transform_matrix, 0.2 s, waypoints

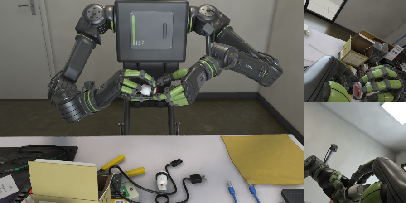R 495 -16 235, 0 97 -22, 22 22 95, 26, tips 15 24 124, 24 64 126, 6 66 125, -10 42 56, -22 42 51. L 495 2 232, -11 -94 -32, -98 4 21, 23, tips 15 -20 124, 15 -73 125, 7 -43 74, -10 -40 66, -21 -39 60. Camera 1144 -31 499, -91 3 -42, 3 100 1
right matrix: -0.975 0.222 0.000 0.495 0.050 0.219 0.974 -0.016 0.216 0.950 -0.225 0.235; gripper: 0.026; thumb: 0.015 0.024 0.124; index: 0.024 0.064 0.126; middle: 0.006 0.066 0.125; ring: -0.010 0.042 0.056; little: -0.022 0.042 0.051
left matrix: 0.184 -0.977 -0.110 0.495 -0.334 0.043 -0.942 0.002 0.924 0.210 -0.318 0.232; gripper: 0.023; thumb: 0.015 -0.020 0.124; index: 0.015 -0.073 0.125; middle: 0.007 -0.043 0.074; ring: -0.010 -0.040 0.066; little: -0.021 -0.039 0.060

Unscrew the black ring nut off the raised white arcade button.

right matrix: -0.975 0.221 0.000 0.494 0.050 0.219 0.974 -0.016 0.216 0.950 -0.224 0.235; gripper: 0.012; thumb: 0.015 0.040 0.120; index: 0.023 0.055 0.124; middle: 0.006 0.059 0.122; ring: -0.010 0.043 0.056
left matrix: 0.186 -0.976 -0.110 0.495 -0.328 0.044 -0.944 0.002 0.926 0.211 -0.312 0.232; middle: 0.006 -0.043 0.074; ring: -0.010 -0.040 0.065; little: -0.022 -0.039 0.059
